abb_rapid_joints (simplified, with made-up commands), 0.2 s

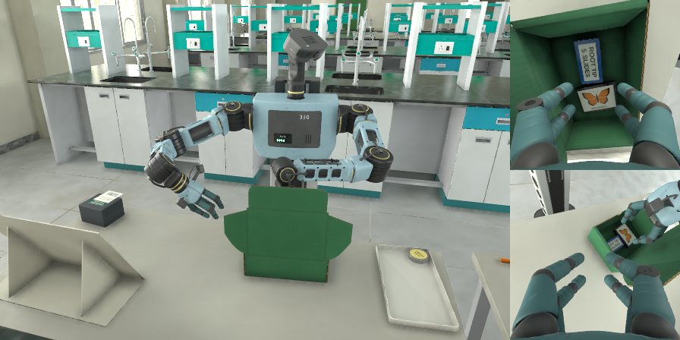R joints 67 51 -59 76 114 -103 -32, 478 -235 185, -32 57 -76, 57 76 33, 28, tips 19 -22 131, 19 22 131, -19 22 131, -19 -22 131. L joints 74 12 -80 85 74 -94 63, 462 -17 103, 1 0 -100, -99 15 -1, 60, tips 19 38 131, 19 -38 131, -19 -38 131, -19 38 131. Torso joints 667. Base. Camera 1485 40 771, -91 -13 -40, -14 99 -1
T_ROB_R: MoveAbsJ [67.2,50.9,-58.7,75.7,114.0,-103.2,-31.8], v10, fine, tool0;
T_ROB_R: g_MoveTo 27.7;
T_ROB_R: Set_thumb [18.6,-22.0,131.2];
T_ROB_R: Set_index [18.6,21.9,131.2];
T_ROB_R: Set_middle [-18.6,21.8,131.2];
T_ROB_R: Set_ring [-18.6,-21.7,130.8];
T_ROB_L: MoveAbsJ [74.3,11.9,-80.3,85.5,73.5,-94.5,62.9], v10, fine, tool0;
T_ROB_L: g_MoveTo 60.2;
T_ROB_L: Set_thumb [18.6,38.2,130.8];
T_ROB_L: Set_index [18.6,-38.2,131.0];
T_ROB_L: Set_middle [-18.6,-37.9,131.3];
T_ROB_L: Set_ring [-18.6,38.3,131.0];
Set_torso [667.2];
Set_base [0.0,0.0,0.0];

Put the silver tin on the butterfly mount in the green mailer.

T_ROB_R: MoveAbsJ [67.2,50.9,-58.7,75.7,114.0,-103.2,-31.9], v10, fine, tool0;
T_ROB_R: Set_thumb [18.6,-22.3,131.2];
T_ROB_R: Set_index [18.6,22.3,131.3];
T_ROB_R: Set_middle [-18.6,21.9,131.4];
T_ROB_R: Set_ring [-18.6,-22.5,131.2];
T_ROB_L: MoveAbsJ [73.3,25.9,-79.5,98.8,75.3,-95.1,49.2], v300, fine, tool0;
T_ROB_L: g_MoveTo 60.5;
T_ROB_L: Set_index [18.6,-38.8,131.0];
T_ROB_L: Set_middle [-18.6,-38.0,131.2];
T_ROB_L: Set_ring [-18.6,38.4,131.0];
Set_base [0.0,0.1,0.0];
